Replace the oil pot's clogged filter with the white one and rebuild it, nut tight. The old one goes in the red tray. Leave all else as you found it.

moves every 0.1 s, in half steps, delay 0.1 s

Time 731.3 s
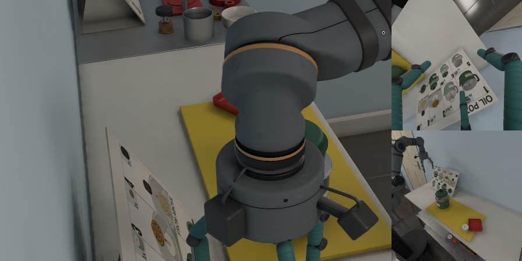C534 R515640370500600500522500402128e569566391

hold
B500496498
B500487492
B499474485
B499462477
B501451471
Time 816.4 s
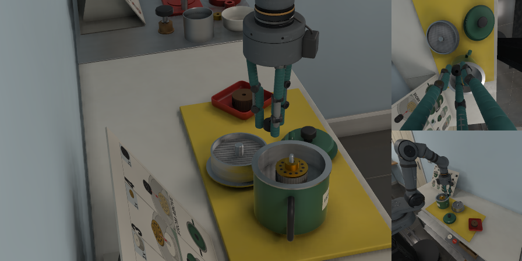C534 R527660488499600501574500568027e577558493

R531502434497480497500
R520504458499480499500
R509504481499488499500
hold
hold
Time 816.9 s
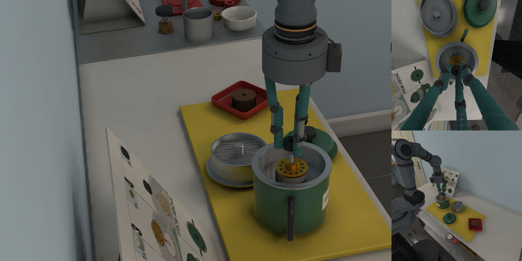C534 R533661475500600500563500578027e581557488

hold
R501506501
R503514500
R500520500
R500520500
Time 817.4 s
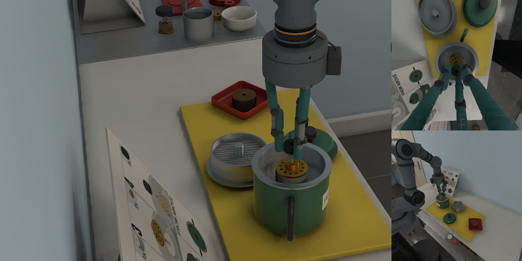C534 R533663475501600500563500578027e580557487

R500518500
R500516500
hold
R500502500
hold
hold
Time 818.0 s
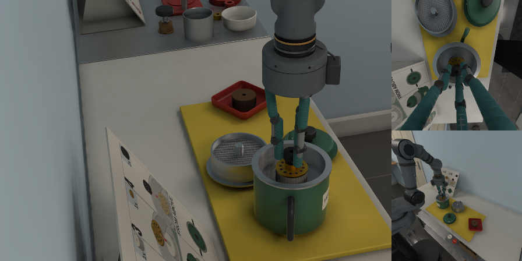C534 R533666475500600500563500578027e578557487

R500502500500544500500
R500502500500588500500
R500502500500606500500e503498479
R500502500500608500500
R501502501500610500500
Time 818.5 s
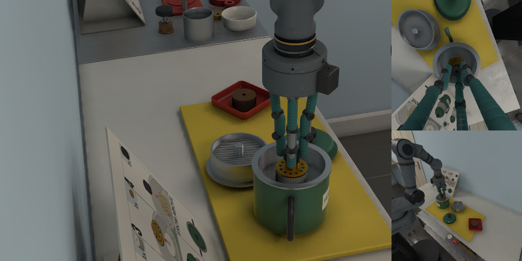C534 R533667475500600500596500527027e578557485

R501502501500610500500
R501502501500610500500
R501502501500608500500
R501502501500608500500
R501502501500608500500
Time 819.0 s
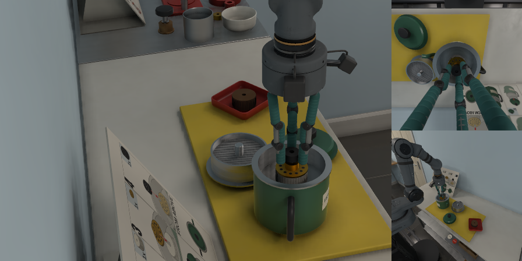C534 R533667475500600500568500426027e579557479

R501502501500610500500
R503502500500608500500
R503502500501608501500
R503502500500610500500
R504502501500608500500
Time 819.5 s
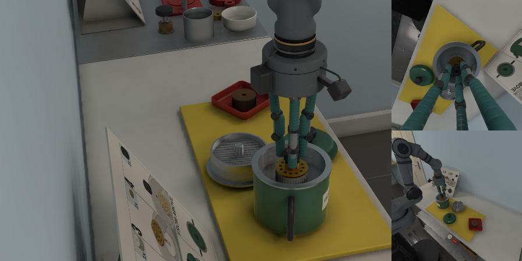C534 R533667475500600500474500403027e579557474

R504502501500608500500
R504502501500608500500
R504502501500610500500
R504502501500610500500
R504502501501608501500
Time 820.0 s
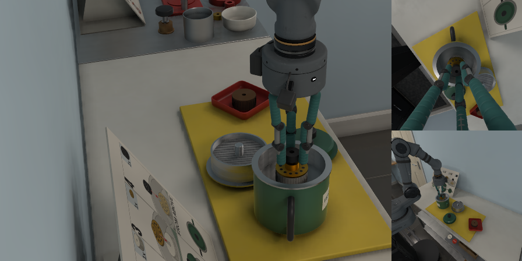C534 R533667475500600500408500461027e579557470

R504502501500608500500
R504502501500608500500
R504502501500608500500
R504502501500608500500
R504502501500610500500
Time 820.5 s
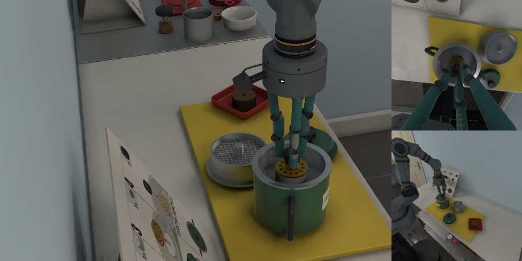C534 R533667475500600500417500556027e579558465

R506502503500602500500
R506502503500564500500
R506502503500524500500
hold
hold
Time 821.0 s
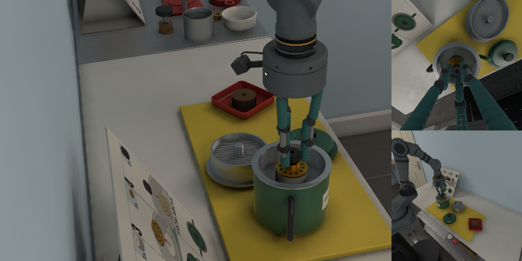C534 R533667475500600500462500593027e579558463

R504502501500500500510
R504502501500498500500
R504502501500490500500
R501500501500478500500
R499500501500446500500
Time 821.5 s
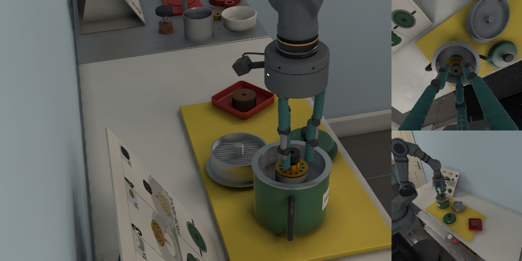C534 R533667475500600500455500589037e579558463

R499500501500414500500
R500500500500396500500
R500500500500394500500
R499500499500394500500
R499500499500394500500
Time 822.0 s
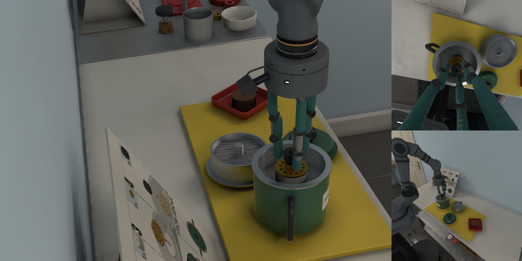C534 R533667475500600500404500529037e579557466

R500500500500396500500
R500500500500394500500
R500500500500394500500
R500500500500394500500
R500500500499394499500
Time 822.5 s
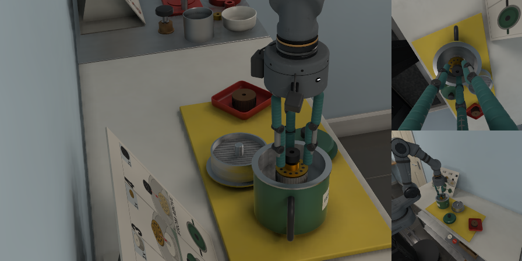C534 R533667475499600500430500429037e580557471

R500500500499394499500
R497500500500394500500
R499500499500394500500
R500500500500394500500
R500500500499396499500
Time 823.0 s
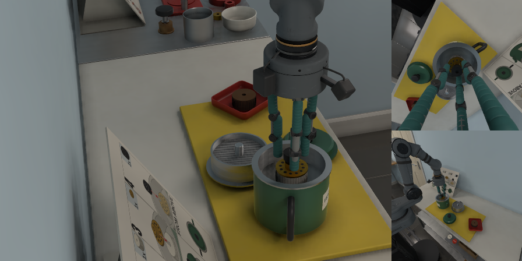C534 R533667475500600500511500401037e580557475

R500500500500394497500
R500500500500394500500
R500500500500394500500
R500500500500394500500
R499500501500394500500
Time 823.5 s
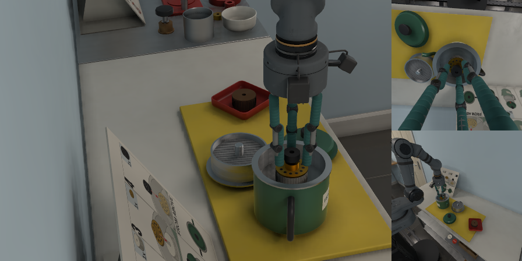C534 R533667475500600500593500464037e579557481

R499500499499394499500
R500500500499394499500
R500500500500394500500
R500500500500396500500
R500500500500402500479
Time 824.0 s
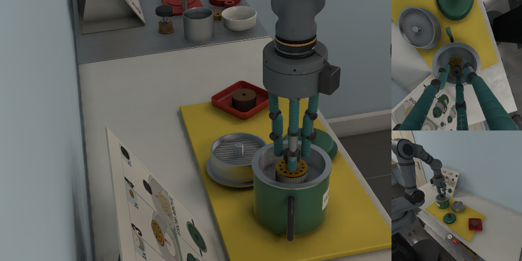C534 R533667475500600500582500558037e578557486

R500502500500436500500
hold
hold
R500500500500514500500
R500500500500550500500
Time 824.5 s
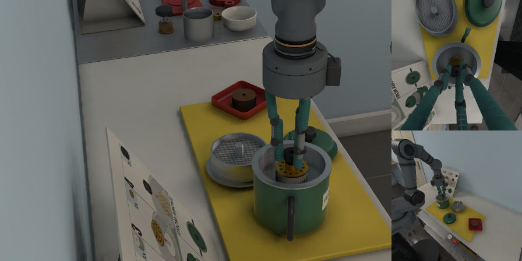C534 R533667475500600500565500576027e578558487

R500500500500586500500
R500500500500604500500
R500500500500608500500
R501500501499608501500e505498477
R501500501499606501500
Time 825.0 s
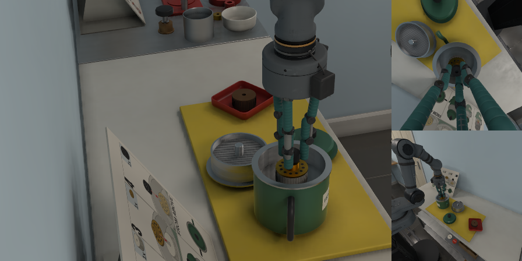C534 R533667475500600500600500496027e579557483

R501500501500608500500
R501500501500608500500
R501500501500606500500
R501500501500606500500
R501500501500608500500
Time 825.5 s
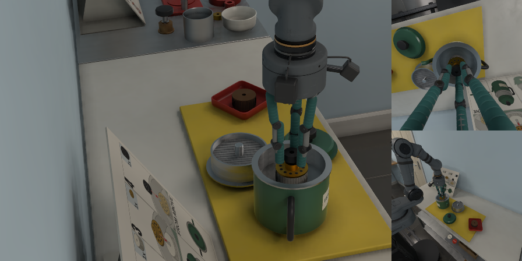C534 R533667475500600500550500414027e579557477

R503500500499608501500
R503500500499606501500
R503500500500608500500
R503500500500608500500
R504500501500608500500
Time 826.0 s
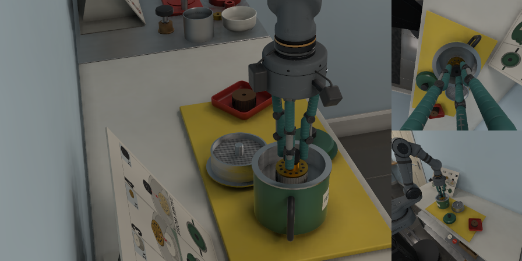C534 R533667475500600500454500411027e579557472

R504500501500606500500
R504500501500608500500
R504500501500608500500
R504500501500608500500
R504500501500606500500
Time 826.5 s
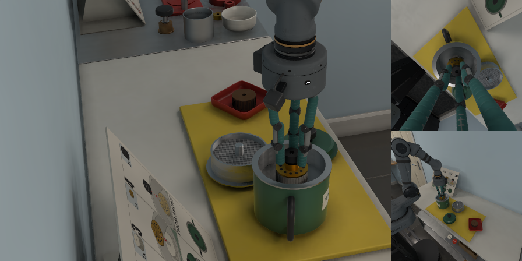C534 R533667475500600500402500481027e579557469

R504500501500606500500
R504500501500606500500
R504500501501608501500
R504500501501608501500
R504500501500600500500
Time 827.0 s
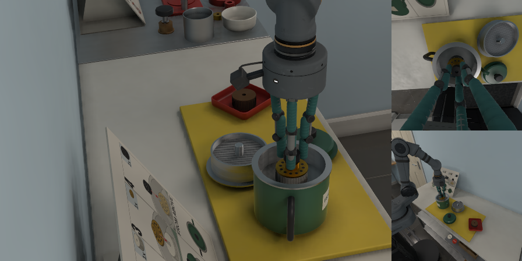C534 R533667475500600500438500579027e578558464

R504500501500562500500
R504500501500522500500
hold
hold
R504500501500498500510
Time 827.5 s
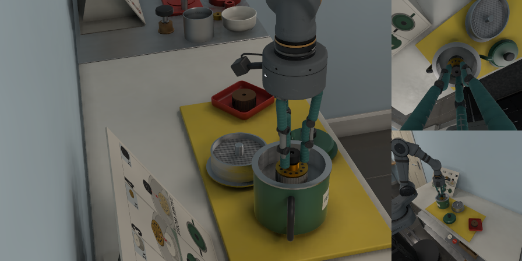C534 R533667475500600500463500593027e578558463

R504500501500496500500
R503500503500490500500
R499500501500478500500
R499500499500446500500
R499500499500414500500
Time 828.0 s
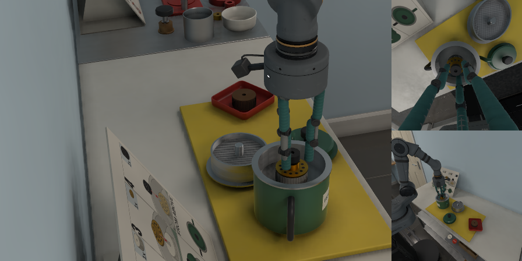C534 R533667475500600500451500587037e578558463

R500500500500400500500
R500500500500396500500
R499500499500396500500
R500500500500396500500
R500500500500398500500
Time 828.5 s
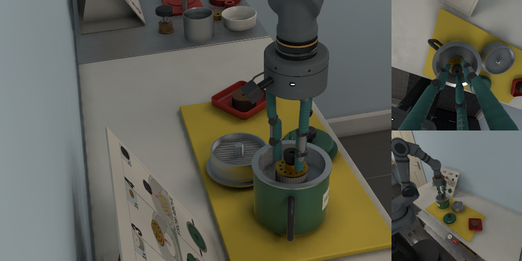C534 R533667475500600501401500513037e579557466

R500500500499398499500
R500500500499398499500
R499500501500396500500
R500500500500396500500
R500500500500396500500
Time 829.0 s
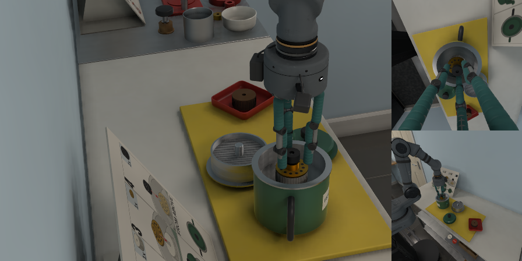C534 R533667475500600500433500426037e579557470

R499500499499398499500
R497500500499398499500
R500500500500396500500
R500500500500398500500
R500500500500398500500
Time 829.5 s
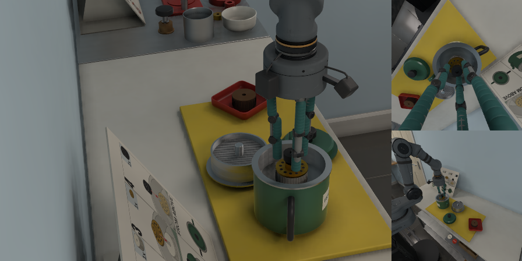C534 R533667475500600500532500405037e579557476

R500500500499396499500
R500500500499396499500
R500500500500398500500
R500500500500398500500
R500500500500398500500
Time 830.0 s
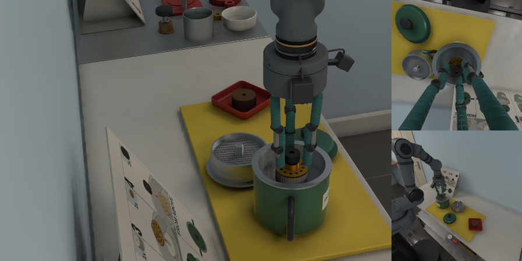C534 R533667475500600500596500472037e579557481

R499500501500398500500
R499500501500404500479
R500500500500438500500
hold
hold
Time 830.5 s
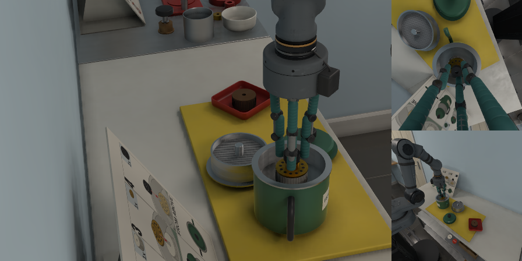C534 R533667475500600500593500537028e578557484

R500500500500512500500
R500500500500548500500
R500500500500586500500
R500500500500602500500
R501500501500604500500
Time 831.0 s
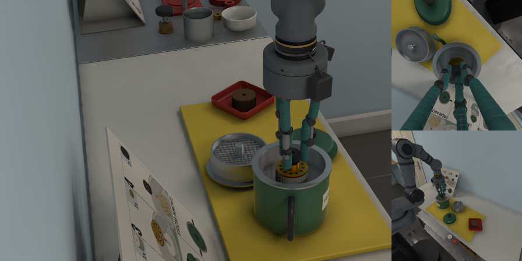C534 R533667475500600500599500485027e578557482

R501500501500606500500
R501500501500604500500
R503500500499604501500
R503500500499604501500
R503500500499604501500
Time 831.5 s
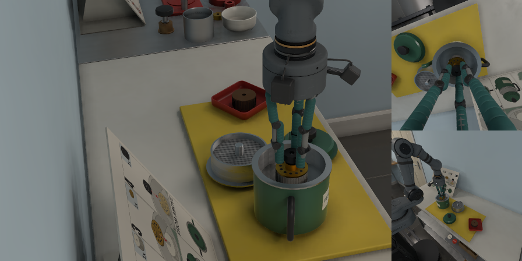C534 R533668475500600500543500410027e579557477

R503500500499604501500
R503500500499604501500
R503500500500606500500
R503500500500606500500
R503500500499604501500
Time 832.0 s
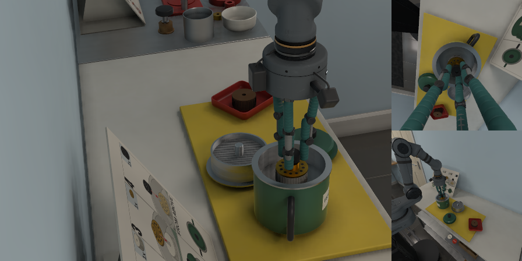C534 R533668475500600500449500414027e579557473

R504500501499604501500
R504500501500606500500
R504500501500604500500
R504500501500604500500
R504500501500604500500
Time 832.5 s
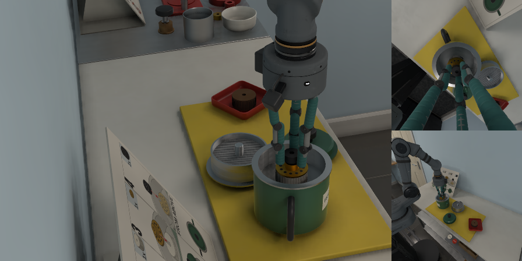C534 R533668475500600500401500484027e579557469

R504500501500604500500
R504500501500604500500
R504500501500606500500
R504500501500606500500
R504500501500598500500
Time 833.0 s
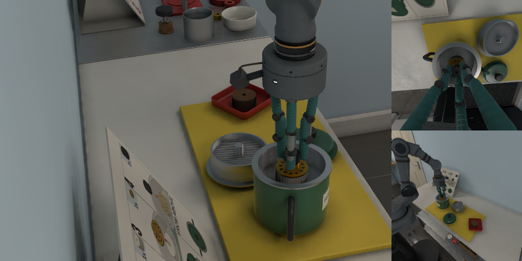C534 R533668475500600500432500573027e578558465

R506500503500560500500
R504500501500522500500
hold
hold
R504500501500498500510
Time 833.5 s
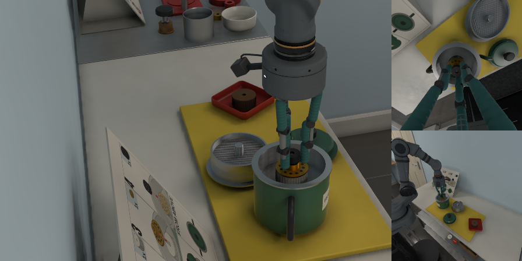C534 R533668475500600500463500593027e578558463

R504500501500496500500
R504500501500490500500
R500500503501478501500
R497500500500446500500
R499500499500414500500
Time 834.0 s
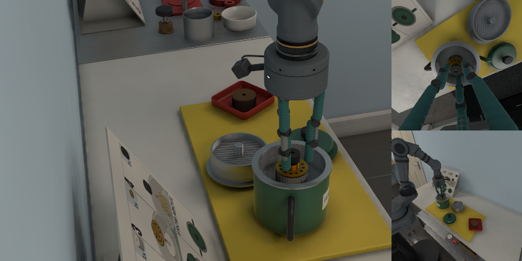C534 R533668475500600500445500584037e578558464

R500500500500398500500
R500500500500396500500
R500500500499396499500
R500500500499396499500
R500500500500398500500
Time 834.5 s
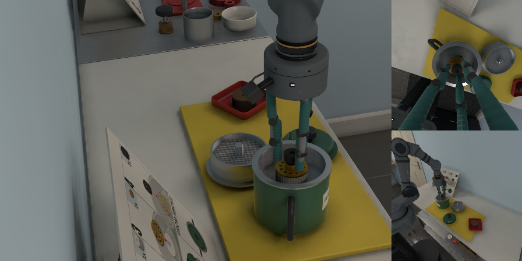C534 R533668475500600500401500512037e578557466

R500500500500398500500
R500500500500398500500
R499500499499396499500
R497500500499396499500
R499500501500398500500
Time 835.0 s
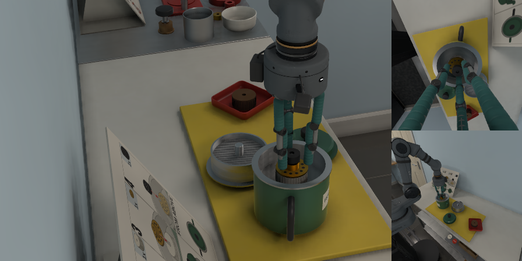C534 R533668475500600500441500420037e579557472

R500500500500398500500
R500500500500398500500
R500500500499398499500
R500500500499396499500
R500500500500396500500
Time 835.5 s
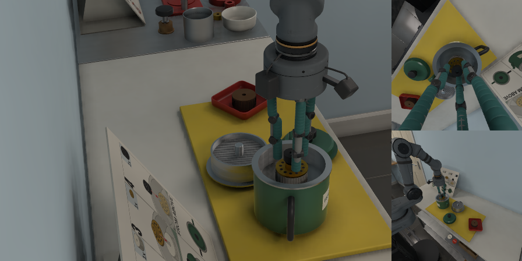C534 R533668475500600500532500405037e579557477

R500500500500398500500
R500500500500398500500
R499500499499398499500
R499500499500396497500
R500500500500396500500
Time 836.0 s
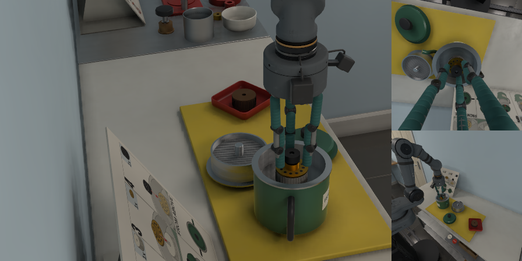C534 R533668475500600500593500462037e579557481

R500500500500396500500
R501500501500404500479
R500500500500440500500
R499500499500478500500
R499500499500498500500
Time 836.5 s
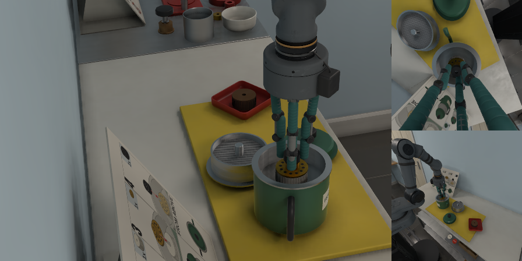C534 R533668475500600500593500537028e578557485

R500500500500512500500
R500500500500548500500
R500500500500584500500
R500500500499602501500e503498479
R500500500499604501500
